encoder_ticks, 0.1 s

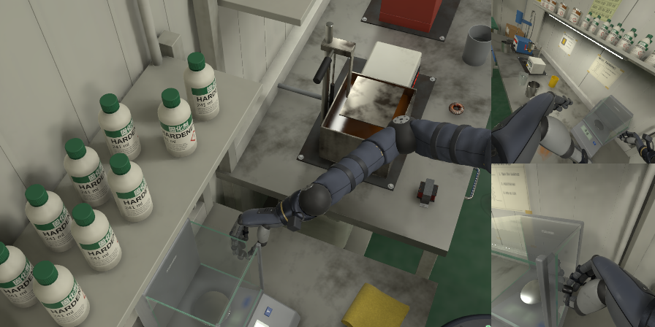R joints 39 55 -38 93 -157 53 -91, 678 -384 1002, 52 28 -81, 69 -69 21, 12, tips 15 30 125, 21 59 126, 4 56 126, -12 52 122, -28 54 109. L joints 52 44 -34 142 -138 80 -61, 470 67 1220, 31 -85 -43, -93 -36 4, 96, tips 15 12 123, 21 -106 124, 4 -106 125, -13 -107 122, -28 -104 102. Torso joints 743. Camera 841 309 2306, -16 -57 -80, -94 34 -6
2491,2668,1616,3111,264,2648,1013,12,15,30,125,21,59,126,4,56,126,-12,52,122,-28,54,109,2644,2545,1660,3664,479,2954,1350,96,15,12,123,21,-106,124,4,-106,125,-13,-107,122,-28,-104,102,743

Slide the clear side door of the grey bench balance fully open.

2528,2652,1606,3030,296,2606,962,0,17,47,119,21,50,122,4,53,123,-12,52,122,-28,54,109,2644,2546,1660,3664,480,2953,1349,96,15,12,123,21,-106,124,4,-106,125,-13,-107,122,-28,-104,102,743
